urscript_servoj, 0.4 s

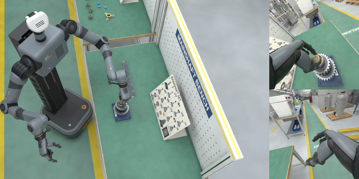R joints -12 40 18 124 20 -74 94, 514 -501 318, 62 25 -74, 29 -95 -8, 48, tips 17 2 124, 28 90 125, 6 44 75, -13 40 66. L joints 35 35 -40 96 46 -61 19, 625 78 179, -7 -13 -99, -87 50 0, 16, tips 17 -25 123, 26 -71 125, 6 -45 63, -14 -43 56. Torso joints 774. Base. Camera 1061 -663 1922, -21 44 -87, 85 52 6
servoj([-0.2018, 0.7051, 0.3181, 2.1672, 0.3405, -1.2871, 1.6380]) # right
rq_move(127) # right
set_thumb([0.017, 0.002, 0.124]) # right
set_index([0.028, 0.090, 0.125]) # right
set_middle([0.006, 0.044, 0.075]) # right
set_ring([-0.013, 0.040, 0.066]) # right
servoj([0.6030, 0.6086, -0.6895, 1.6694, 0.7954, -1.0654, 0.3393]) # left
rq_move(212) # left
set_thumb([0.017, -0.025, 0.123]) # left
set_index([0.026, -0.071, 0.125]) # left
set_middle([0.006, -0.045, 0.063]) # left
set_ring([-0.014, -0.043, 0.056]) # left
set_torso([0.774])
set_base([0.000, 0.000, 0.0000])

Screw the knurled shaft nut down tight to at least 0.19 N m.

servoj([-0.2010, 0.7054, 0.3180, 2.1649, 0.3412, -1.2863, 1.6374]) # right
set_index([0.027, 0.091, 0.125]) # right
set_ring([-0.013, 0.041, 0.066]) # right
servoj([0.6939, 0.6237, -0.6874, 1.5556, 1.1168, -1.0729, -0.0757]) # left
rq_move(251) # left
set_thumb([0.023, -0.060, 0.109]) # left
set_index([0.023, -0.038, 0.110]) # left
set_ring([-0.013, -0.042, 0.057]) # left
set_base([0.000, 0.000, -0.0001])
